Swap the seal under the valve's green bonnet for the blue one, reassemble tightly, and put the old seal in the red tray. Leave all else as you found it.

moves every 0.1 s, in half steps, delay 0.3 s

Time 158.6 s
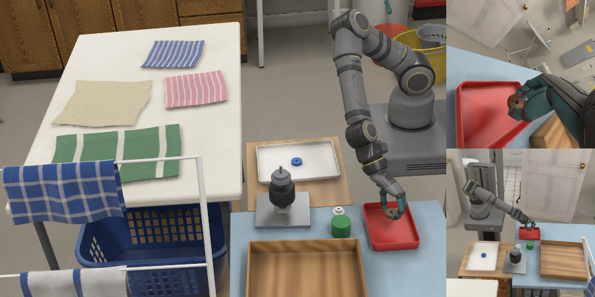C536 R580790561497599489559493420026t512520604i518559606m503558605e564703650

Rt500499500i499500500m499500500
Ri500501500m500501500
Rt500499500i500502500m500502500
Rt500498500i500503500m500503500
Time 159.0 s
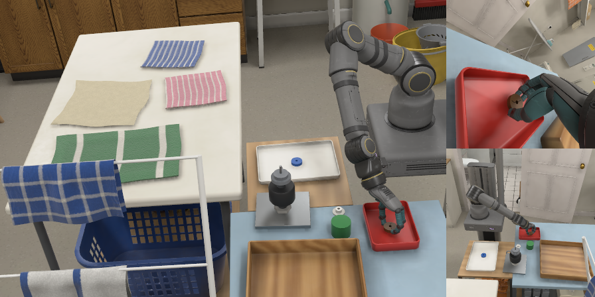C536 R580798559497599489559493420028t512519605i519560606m503558605e562707647

Rt500495500i500505500m500506500
hold
hold
hold
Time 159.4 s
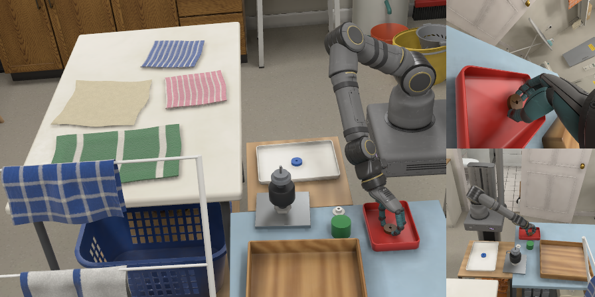C536 R580799559497599489559493420032t512517605i518563606m503561605e562707647

Ri499500500
Rt501500500
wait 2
R499474503500504500500t500498500i500502500m501502500
R496446506498510501500t500493500i500506500m501507500
R485418524496522499500
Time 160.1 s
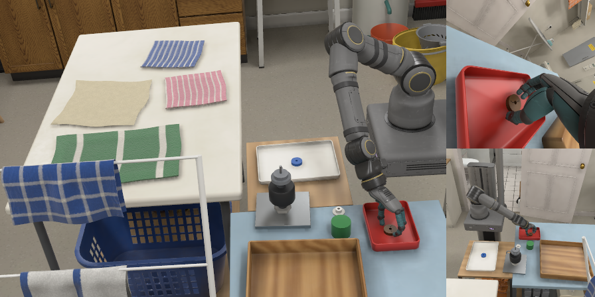C536 R580799559497599489559493420040t513513605i517566606m503565605e562707647

R470410547493532498500m500504500
R450428575493540498500
R436456595496546499500
R428480608497548499500
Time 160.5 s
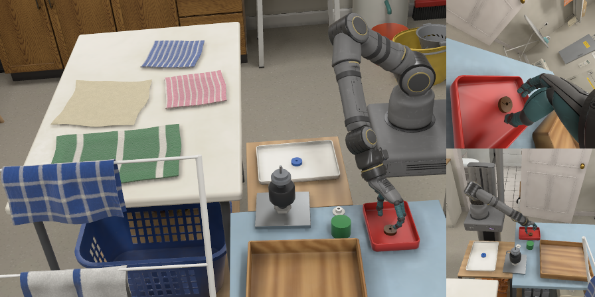C536 R578788562495599487551491414052t513507605i518571606m504572605e566699654

R424492614499548498500
R422498615501546497500
R420500615501546497500
R420500615502548499500
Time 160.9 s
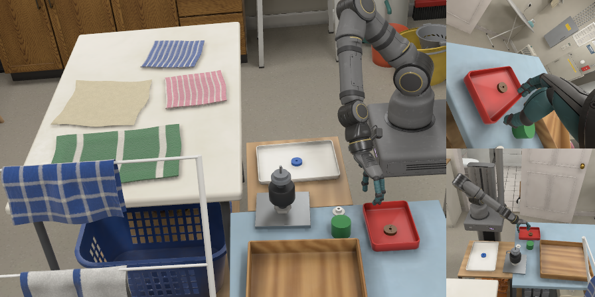C536 R567782578492599486526489404053t513507605i518572606m504572605e574693672

R422500615500548500500
R422500615500548500500
R422500615500548500500
R420502615502548499500
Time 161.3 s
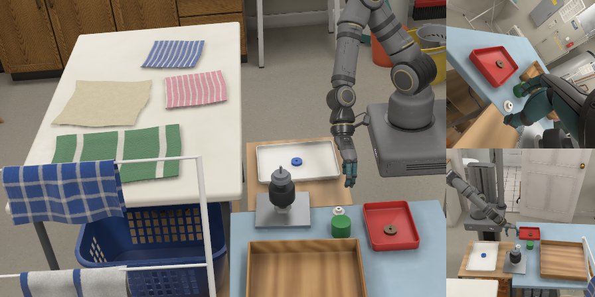C536 R554782597490599489499489401053t513507605i517572606m504572605e583692685

R421508613502548499500
R424516608504546494500
R428526602506544487500
R433534592509540482500
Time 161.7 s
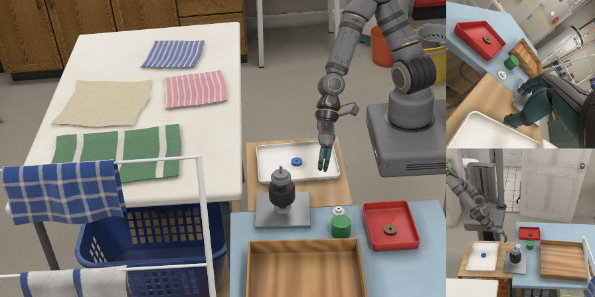C536 R541782616488599492472489405053t513507605i517572606m504572605e592692693

R441540580508536480500
R452536563507530485500
R465530546505522490500
R480518526502514495500
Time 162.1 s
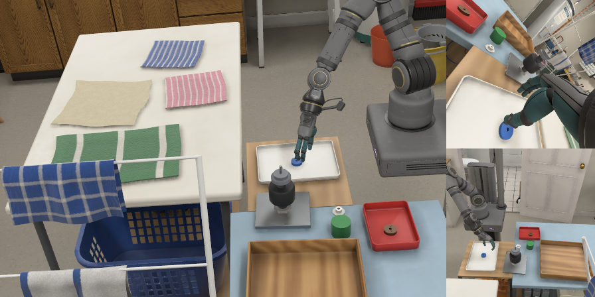C536 R530788632495600498449495414053t513507605i517572606m504572605e591692693

R489510512
hold
hold
hold
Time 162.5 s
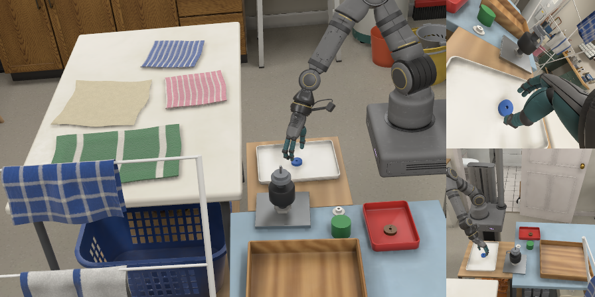C536 R525792638500600500441500419053t513507605i517572606m504572605e588693692

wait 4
R500500500
hold
hold
R502514499t500504500i500496500m500496500
R502528499
R500538500t500501500i500501500m500499500
R499540498t500506500i500498500m500498500
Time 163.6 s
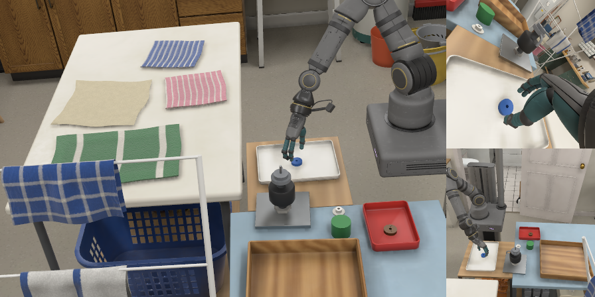C536 R525792638500600500441500420051t513507605i517571606m504571605e588693692

R500532500t500501500i500499500m500499500
R500524500t500502500
Rt500499500
hold
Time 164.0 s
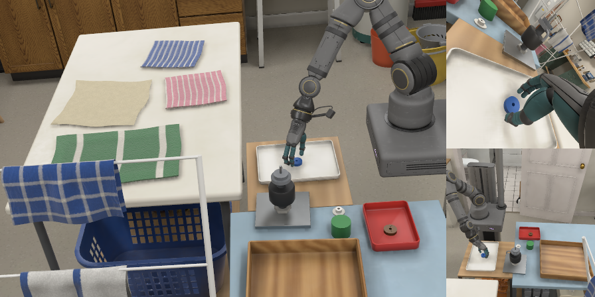C536 R526799638500600500441500419044t513512605i517568606m504568605e584696693

Rt500504500i500495500m500495500
hold
Ri500495500m500495500
Rt500505500i500494500m500495500
Rm500496500
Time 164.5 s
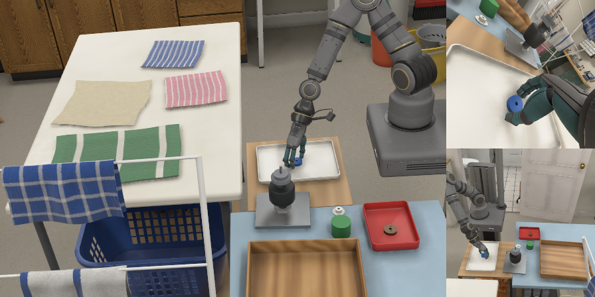C536 R526799638500600500441500420043t513511605i517567606m504566605e583697693

hold
Rt500505500
Ri500493499
Rt500506499
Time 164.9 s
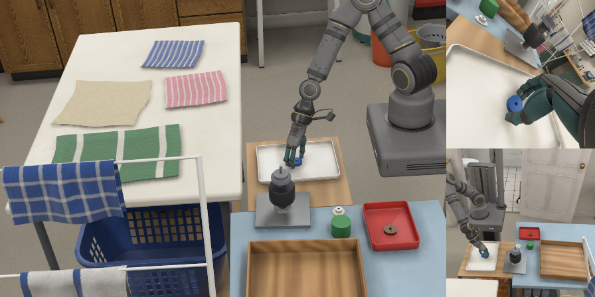C536 R526799638500600500441499420038t513512605i517567606m504559605e583697694

Ri500493499
Rt500506500
Rt500505500i500498500m500499500
Rt501509499i500495499m500497499
Rt501512498i500494499
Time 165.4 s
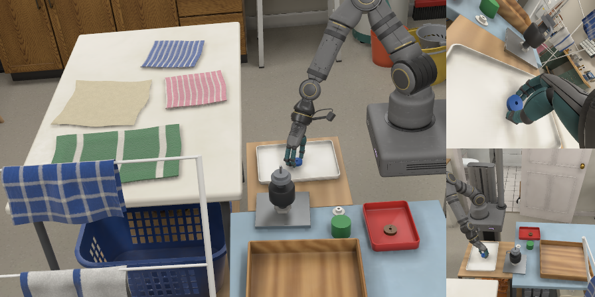C536 R526800638500600500441500420033t513514605i517561605m504559605e583697693

R497502499
R497494499m500497500
R497480499
R498460501i500495499m500496499
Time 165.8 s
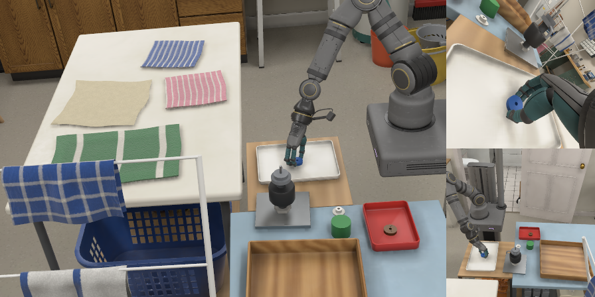C536 R526800638500600500441500420028t513516605i518557605m504557604e583696693

R499454503t500507499i500495499
R500468500t500504499i500498499m500497499
Ri500498500m500498500
hold
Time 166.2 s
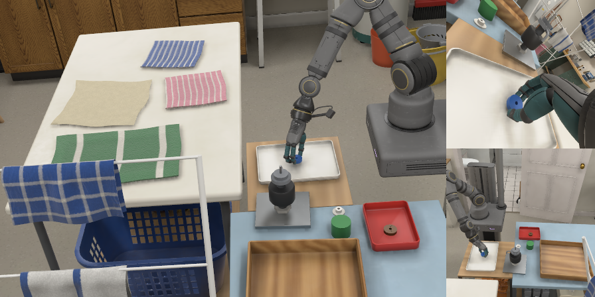C536 R525795638500600500440500420027t513518604i518558605m504557605e586694692

Rt500506499i500497499
Rm500497499
R500496500i500496499
R501476502499496504500t500510498i499494499m500495498
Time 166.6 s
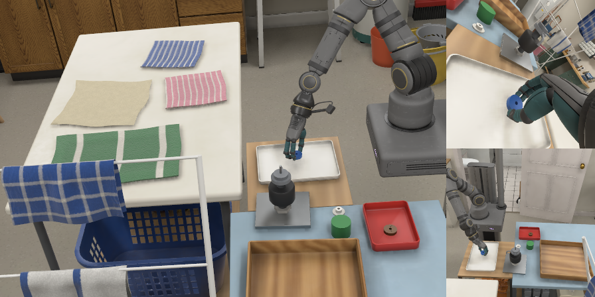C536 R526793638500600500441500420028t513517604i518558605m504557606e587693692

R501450502497494510500t500511498i499493499e540482501
R502420499495490521500t500512498e565480511
R502398493494486530500e581484520
R498388484492484537500t501513497i500492498m500495498
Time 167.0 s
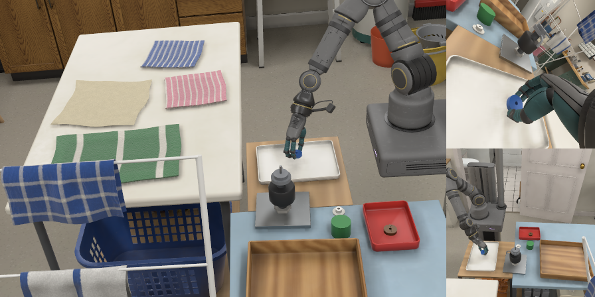C536 R525790638498600499442498419027t513518604i517557605m503556605e590692692

R497388473491482539500t501515497i500491498
R492394452490482538500t501516496i500490497m501494498
R485402433489482534500
R477418411491482518500t501515497
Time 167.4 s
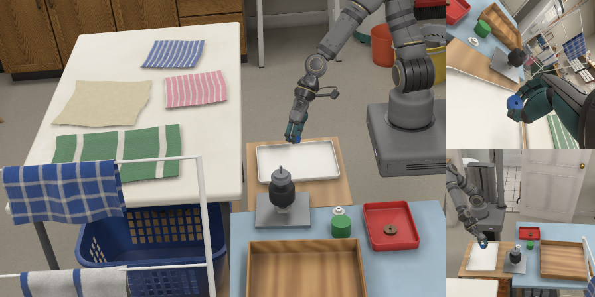C536 R525772635480598494450485415026t513518604i518557605m503556605e603690696

R469438394496482501500i499491498
R465460383505480483500t501512497i499493498m500495498
R462476375509480471500t500510498i500495499m500496499
R465486377514482467500
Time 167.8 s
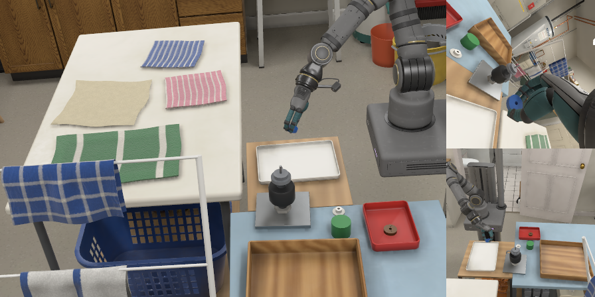C536 R521758622468594487462475411026t513518604i518557605m504556605e602689694

R466492379516484467500t501513497i500493498
R469496388517484471500i499492498m500495498
R472502397517486475500
R478504419513488483500
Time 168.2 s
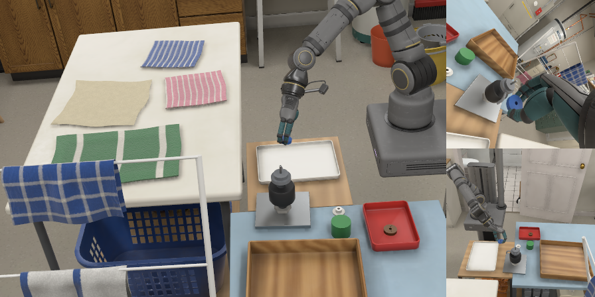C536 R516755602487599491468488406026t513518604i518557605m504556605e587687677

R484504438509492490500t501514497
R491502463i500491498
Rt500510499i500494499m500496499
hold
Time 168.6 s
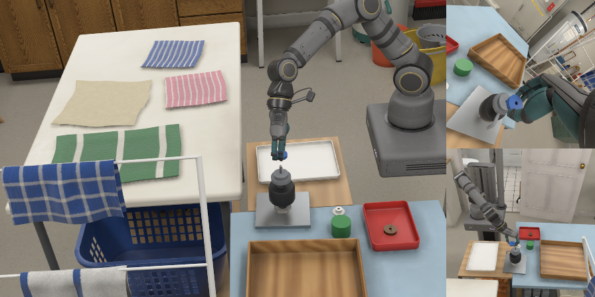C536 R512756588500600499475499403026t513518604i517557605m504556605e574692665

Rt500509499
Rt500508499i500496499m500497499
Rt500506499i500497499
Rt500504499i500498499m500498499
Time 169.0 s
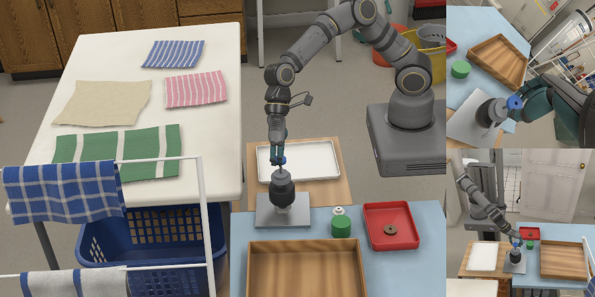C536 R511756585500600500475500403026t513518605i518557605m503556605e572693663

hold
hold
Rt501507498i499497499
Rt501512498i499494499m501496499
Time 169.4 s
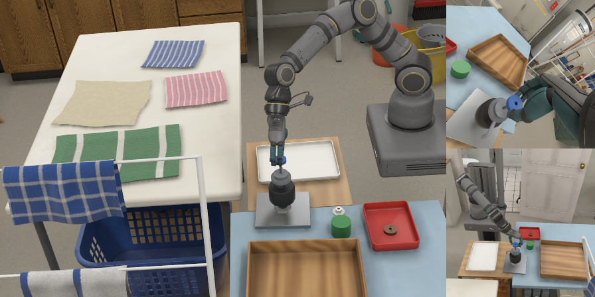C536 R511756585500600500475500403027t512517605i518557605m503556605e572693663

Rt501512498i499493499
hold
Rm500495498
Rt500510498
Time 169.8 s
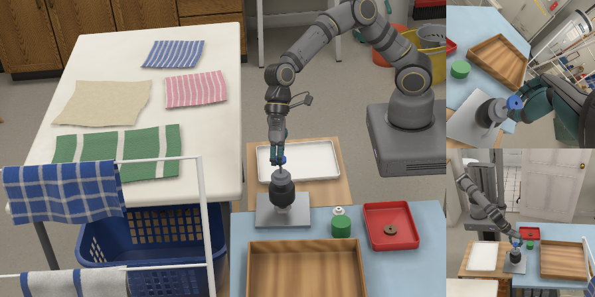C536 R511756585500600500475500403026t513518604i517557605m504556605e572693663

hold
R501498502t500508499i500495499m500496499
Rm500497499
hold
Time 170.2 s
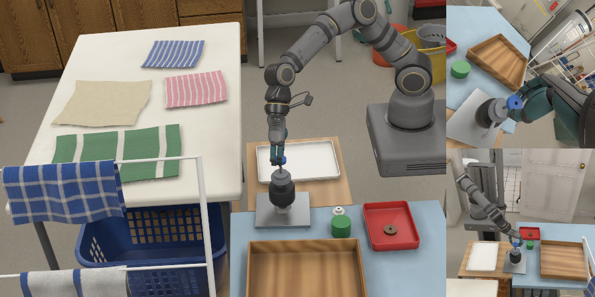C536 R511756585500600500475500403026t513518604i517557605m503556605e572693663

Rt500508499i500496499
R499498503t500507499
Rt500506499i500497499
Rm500498499
R500502500t500505499
R500508500t500507499
